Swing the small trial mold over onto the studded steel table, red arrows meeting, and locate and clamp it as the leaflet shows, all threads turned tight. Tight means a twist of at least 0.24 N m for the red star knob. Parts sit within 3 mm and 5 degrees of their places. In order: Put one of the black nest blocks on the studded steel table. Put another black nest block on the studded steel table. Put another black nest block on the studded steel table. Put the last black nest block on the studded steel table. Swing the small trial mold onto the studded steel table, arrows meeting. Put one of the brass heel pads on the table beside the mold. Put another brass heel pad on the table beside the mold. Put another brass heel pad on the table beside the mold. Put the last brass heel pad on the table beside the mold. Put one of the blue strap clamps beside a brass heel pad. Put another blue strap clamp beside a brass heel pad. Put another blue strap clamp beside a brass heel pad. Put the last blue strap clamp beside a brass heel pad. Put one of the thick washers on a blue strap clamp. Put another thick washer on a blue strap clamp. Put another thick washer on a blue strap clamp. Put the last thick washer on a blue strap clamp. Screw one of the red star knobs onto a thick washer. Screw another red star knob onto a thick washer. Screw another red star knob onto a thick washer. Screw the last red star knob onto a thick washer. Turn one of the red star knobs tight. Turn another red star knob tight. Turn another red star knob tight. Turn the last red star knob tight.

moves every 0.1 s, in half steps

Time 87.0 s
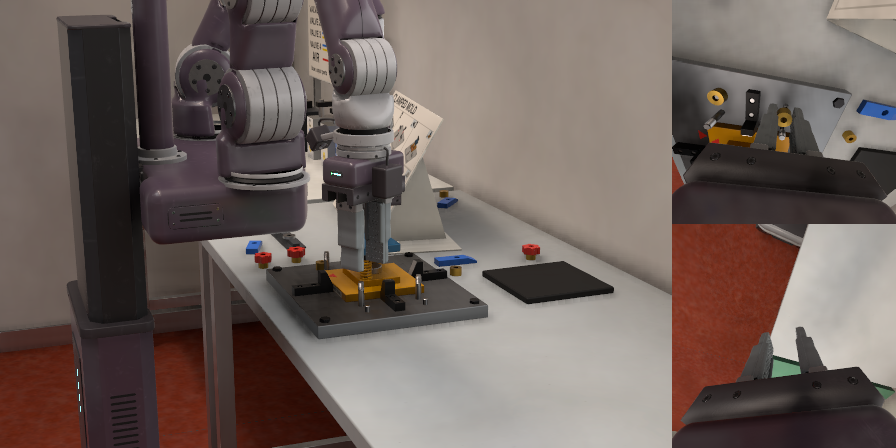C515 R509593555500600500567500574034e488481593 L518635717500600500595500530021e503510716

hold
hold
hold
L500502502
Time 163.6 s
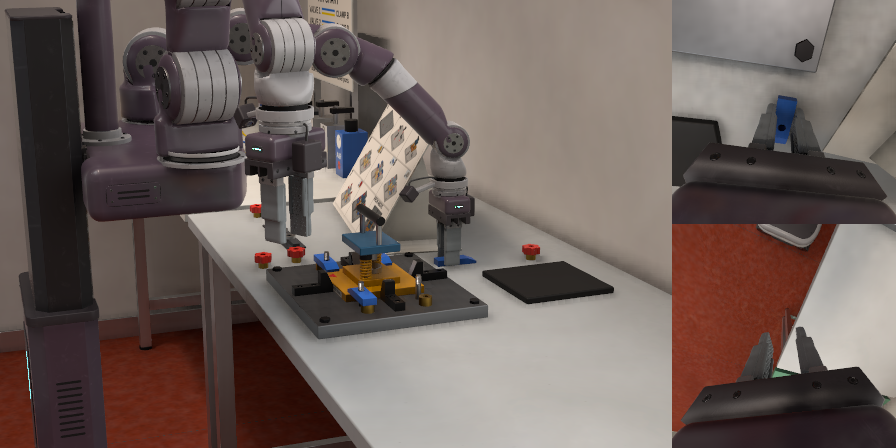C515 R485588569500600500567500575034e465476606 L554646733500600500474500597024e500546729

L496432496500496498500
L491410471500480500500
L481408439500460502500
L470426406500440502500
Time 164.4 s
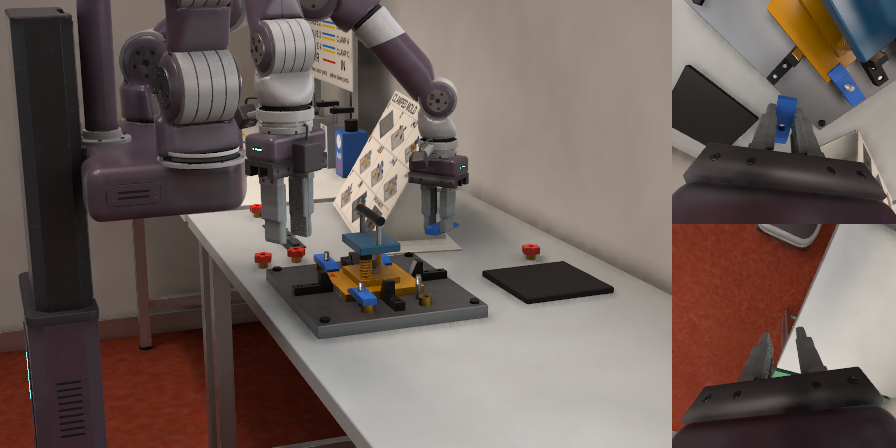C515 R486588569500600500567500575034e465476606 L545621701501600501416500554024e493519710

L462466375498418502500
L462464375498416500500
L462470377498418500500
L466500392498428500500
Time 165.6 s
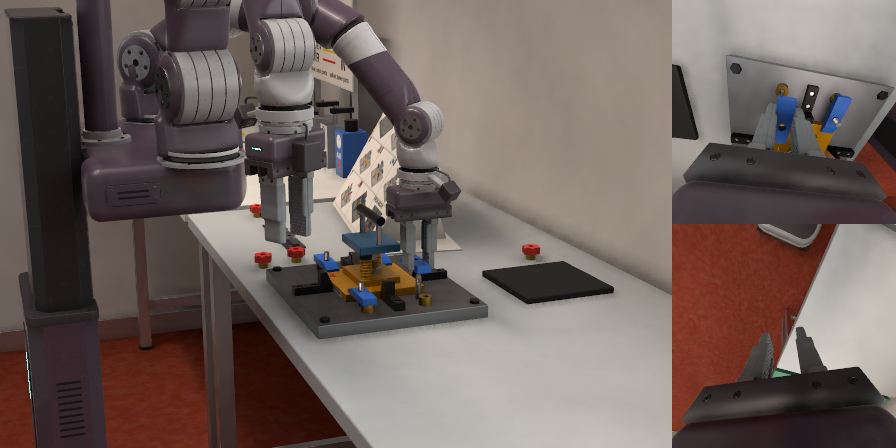C515 R485588569500600500567500575034e465476607 L534627663500600501404500470024e487524687

hold
L500500502
L502504500
L504506500
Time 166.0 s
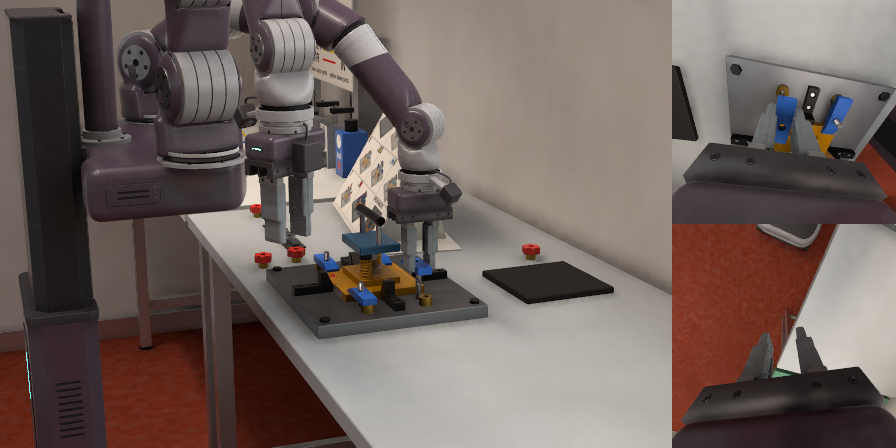C515 R485588569500600500567500575034e465476607 L534627663500600501404500470024e488525687

L504508500
L504508500500498500500
L502508500
L500506502
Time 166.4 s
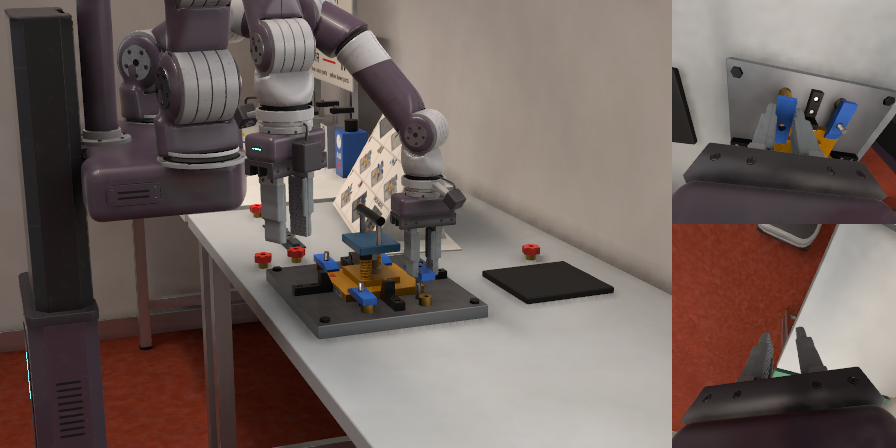C515 R485588569500600500567500575034e465476607 L536630662500600501405500469024e489528687

L498508502
L498508502
L498508502
L498508502
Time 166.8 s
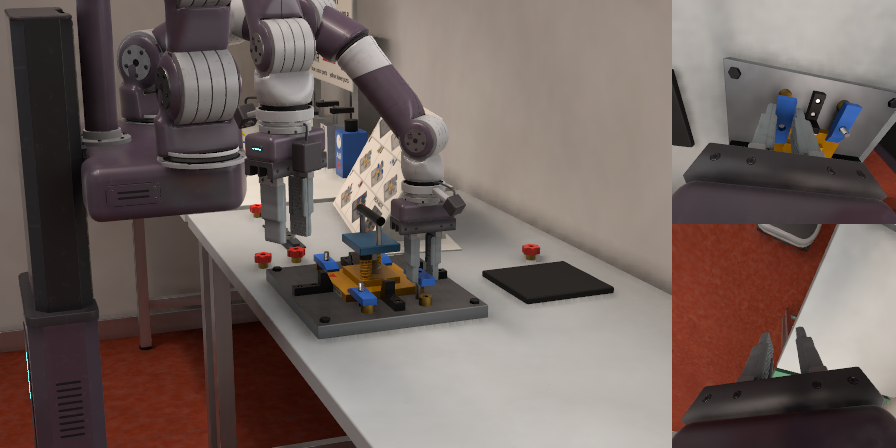C515 R485588569500600500567500575034e465476607 L536632663500600501405500470024e489529687

L498510502
L498510500
L498508500
L498508502
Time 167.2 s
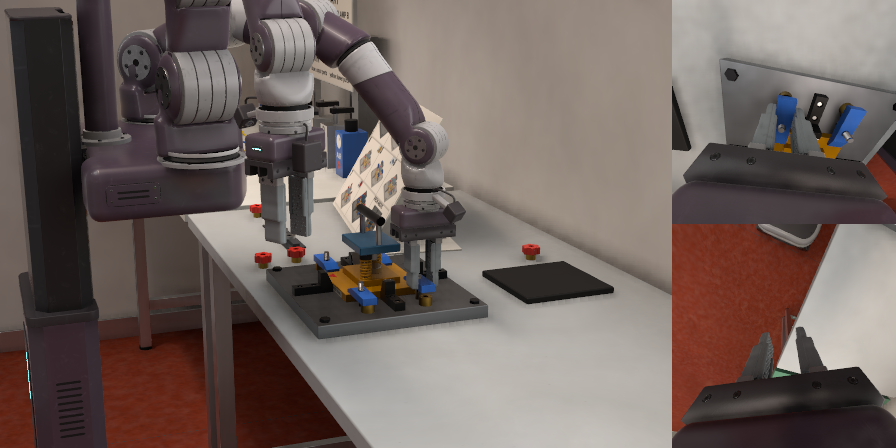C515 R485588569500600500567500575034e465476607 L536635662500600501405500470024e490532687

L498508502
L498508502
L498508502
L498510502
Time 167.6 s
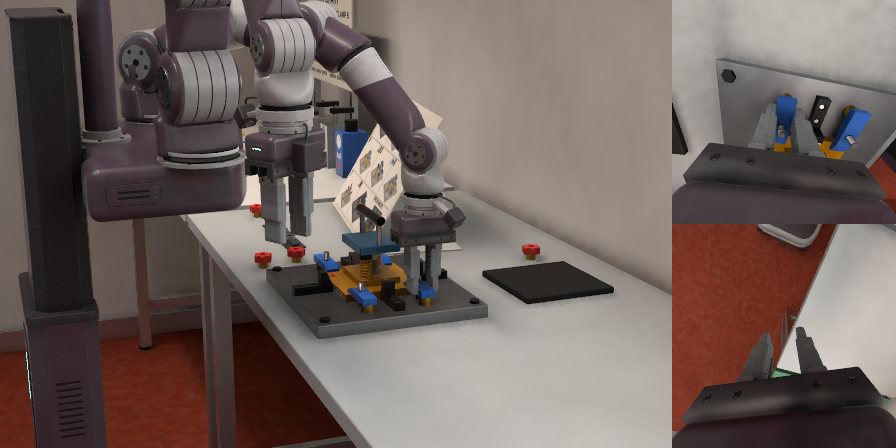C515 R485588569500600500567500575034e465476607 L536637662500600501405500470024e490533686

hold
L498498502
hold
hold
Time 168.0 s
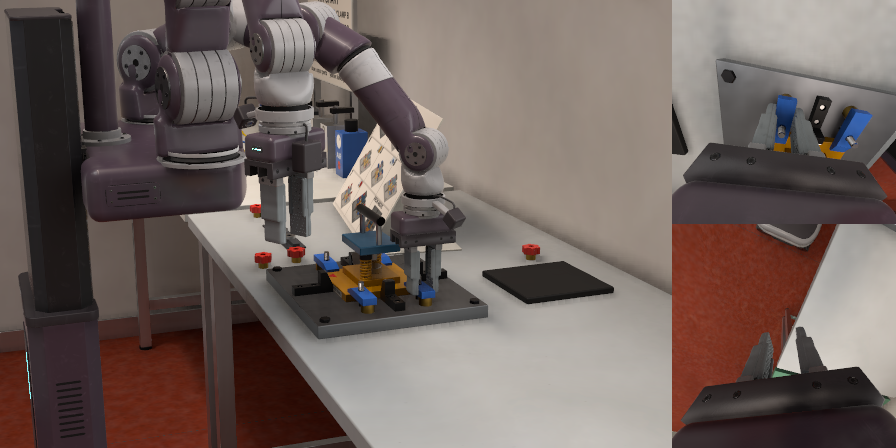C515 R485588569500600500567500575034e465476606 L536637662500600501405500470024e490534686

hold
hold
hold
L498498502500500500512
hold
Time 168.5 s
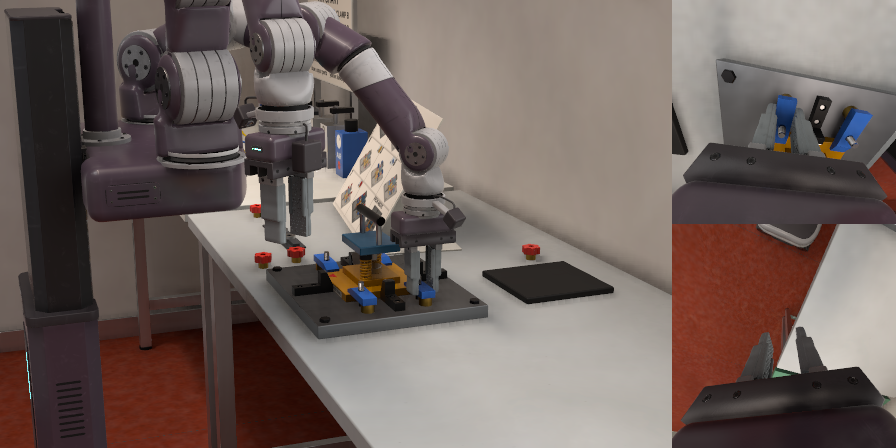C515 R485588569500600500567500575034e465476607 L536637662500600501405500470031e490534686

hold
hold
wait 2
L498488502
L498458502498500500500
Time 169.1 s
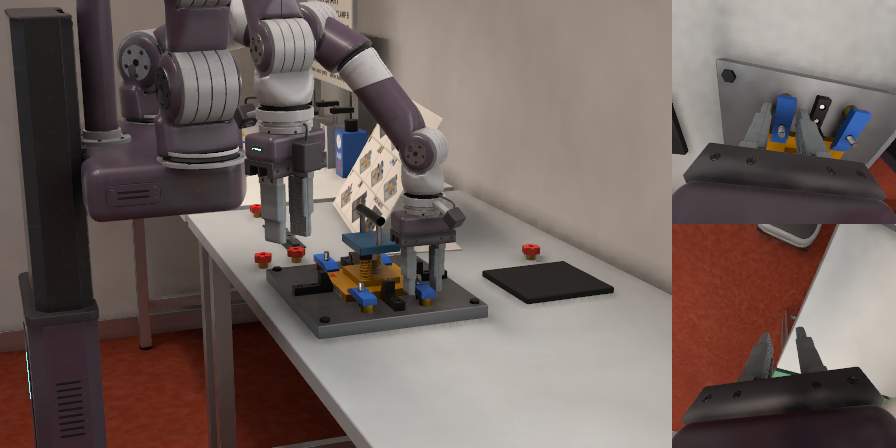C515 R485588569500600500567500575034e465476607 L536636663500600501405500470036e490533687

L497428510
L498406532
L497408560500500500508
L493434594
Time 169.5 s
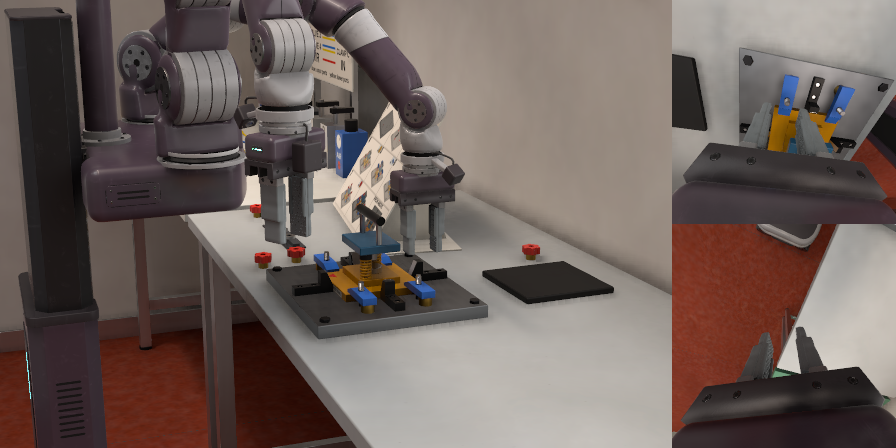C515 R485588569500600500567500575034e465476607 L536619669500600500405500469044e487518692

L487468617500502500500
L478494628
L467508629
L458514626
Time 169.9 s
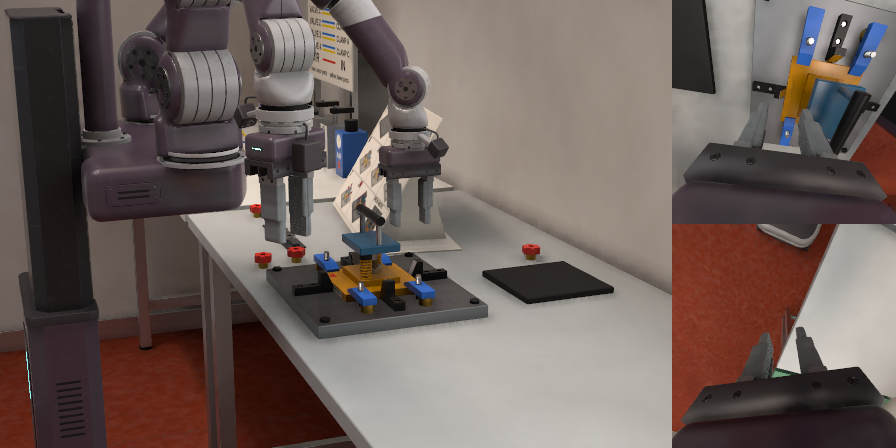C515 R485588569500600500567500575034e465476606 L533616691501600499405500470044e485508707

L450516623
L444516623
L438518620
L430520617504502500500
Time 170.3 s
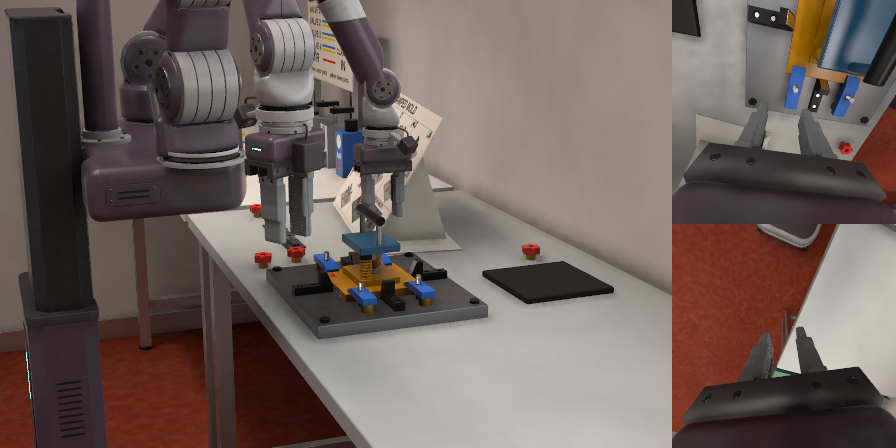C515 R485588569500600500567500575034e465476606 L521620720501600498405500470044e483504722

L427520611
L423520610
L423520608
L422520606
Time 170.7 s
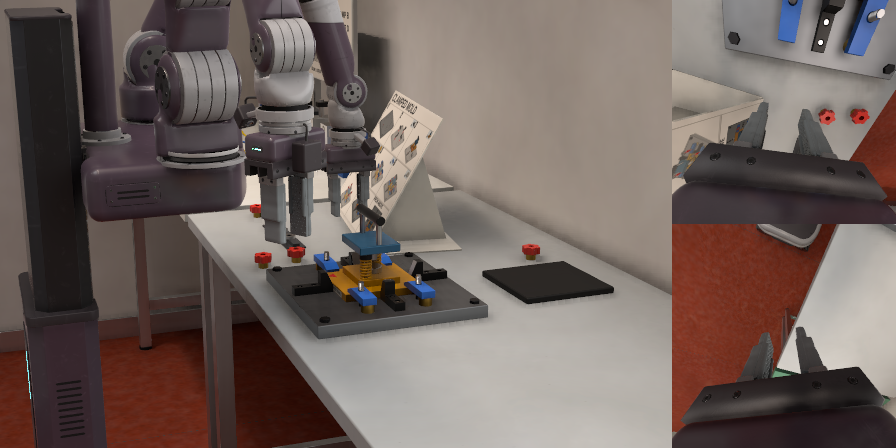C515 R485588569500600500567500575034e465476606 L506624743501600499404500471044e478504737

L420520606
L417520607
L419520608
L420522606502502502500
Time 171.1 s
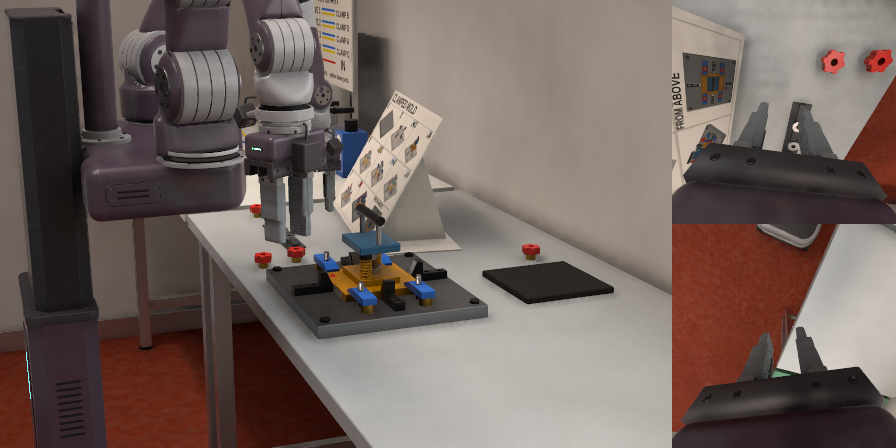C515 R485588569500600500567500575034e465476606 L490629766501600499404500471044e470506754

L423522608
L430520607
L436518600
L450514583
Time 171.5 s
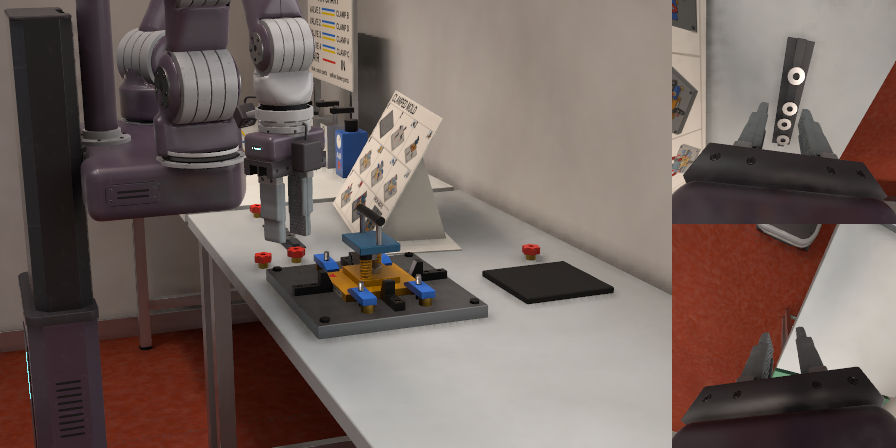C515 R485588569500600500567500575034e465476606 L477633785501600498404500472044e460511770

L465510560
L483504530
hold
hold
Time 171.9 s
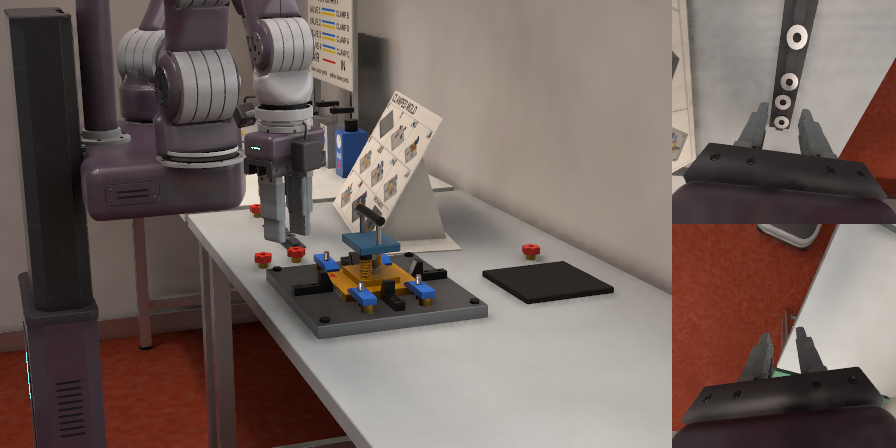C515 R485588569500600500567500575034e465476606 L471635796500600499404500472044e456513775

hold
hold
L500516498502502500500
L502534496
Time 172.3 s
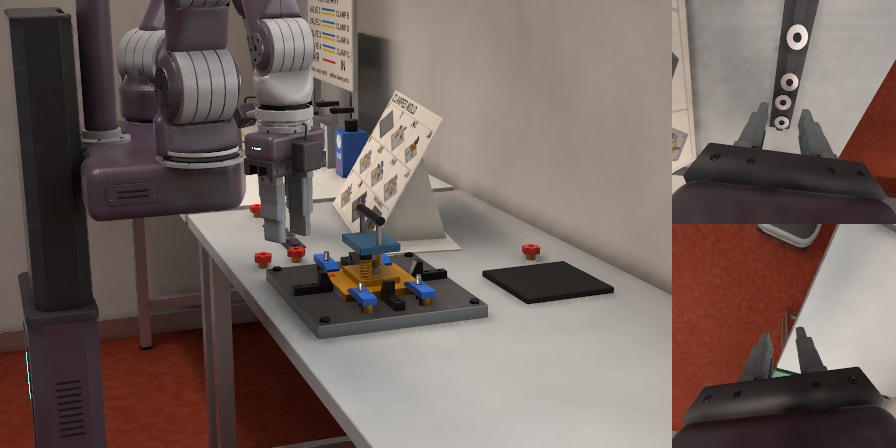C515 R485588569500600500567500575034e465476606 L471636796500600500404500473044e457514775

L502540496
L502534496
L500526496
L498518498502500498500
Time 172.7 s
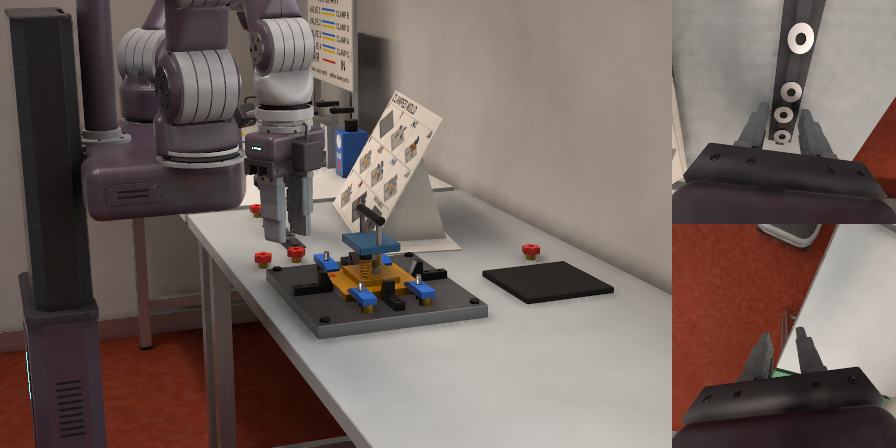C515 R485588569500600500567500575034e465476606 L472643795500600500404500473044e459520777

L498508500
hold
hold
L498500500500500500460
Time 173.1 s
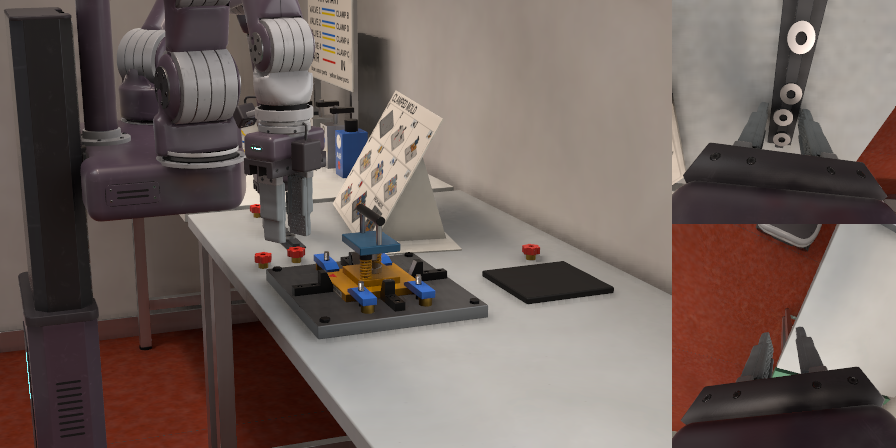C515 R485588569500600500567500575034e465476606 L471645795500600501404500473044e459521777

L498500500500500500460
L500498500500500500473
hold
hold
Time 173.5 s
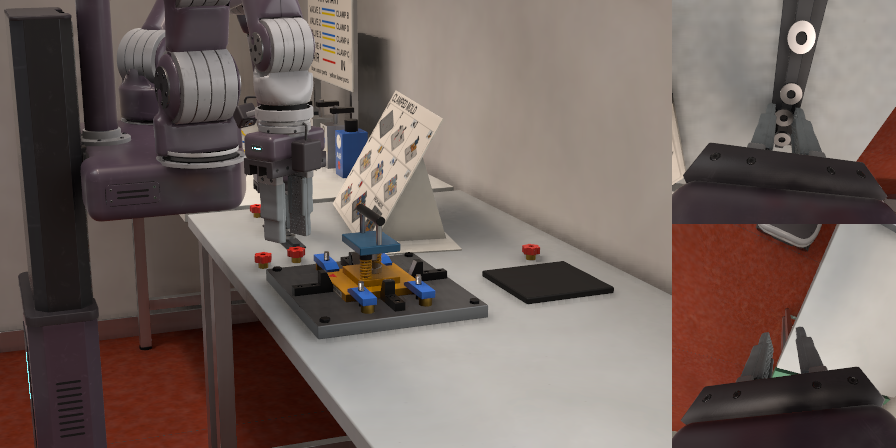C515 R485588569500600500567500575034e465476606 L472645795500600501404500473025e459521777

hold
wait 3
L498470498498500500500
L501440490
L508428463
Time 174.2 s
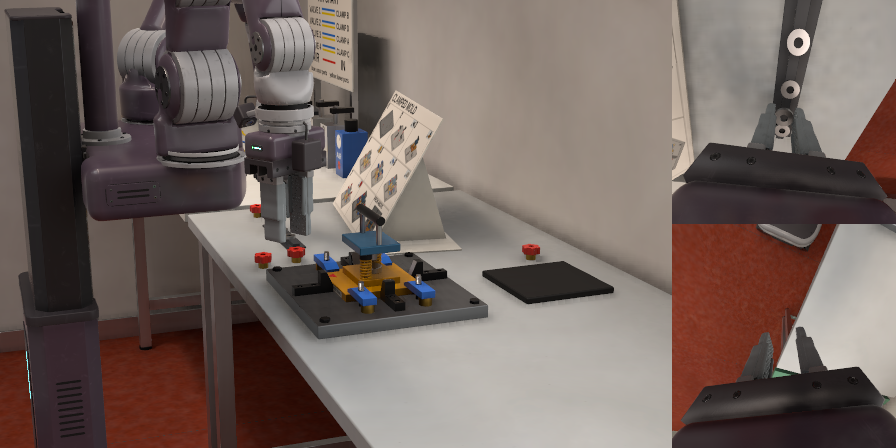C515 R485588569500600500567500575034e465476606 L472639794501600500404501473025e458516775

L516434429
L523452402
L527470386
L528482380498498500500
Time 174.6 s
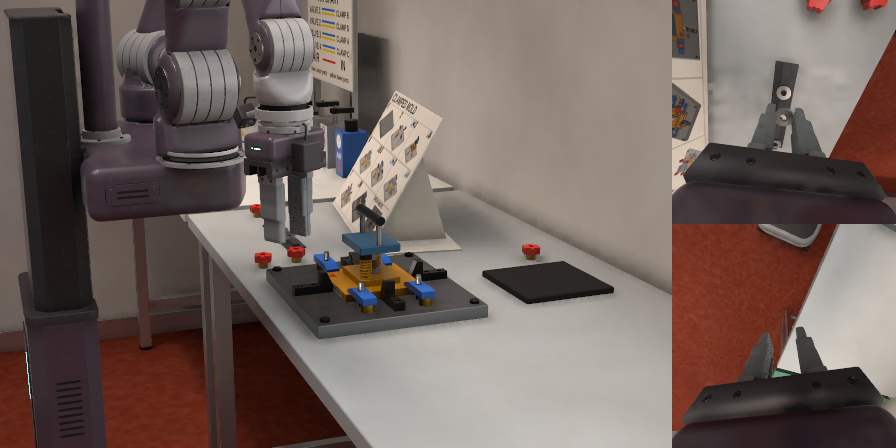C515 R485588569500600500567500575034e465476606 L477628772500600501404500473025e462504762

L526484378
L522484378
L522482378
L522482378
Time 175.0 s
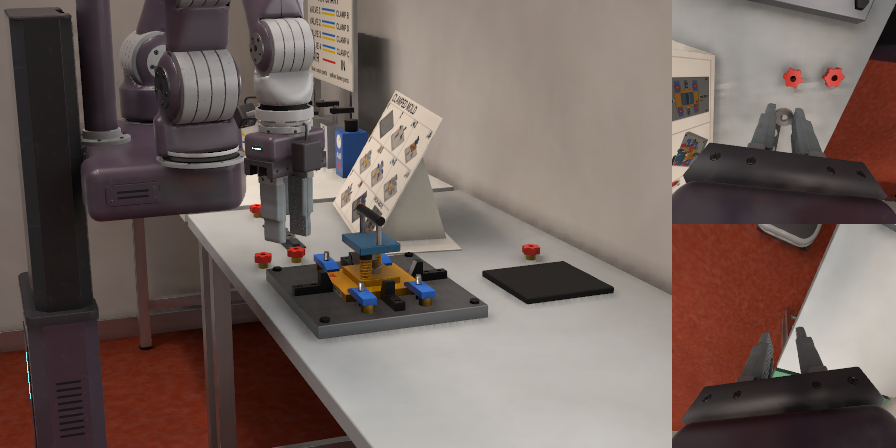C515 R485588569500600500567500575034e465476606 L482625746501600501404501472025e470500744

L524482380
L526482380
L530480381e501484400
L532478381498498500500e485488402
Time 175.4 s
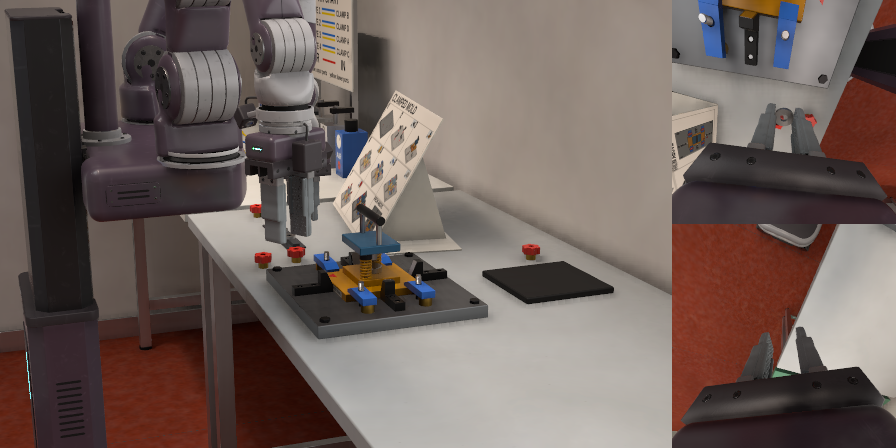C515 R485588569500600500567500575034e465476606 L486622724500600500404500472025e475496724

L532478381498498500500e482490409
L530482379
L534484379
L537490381
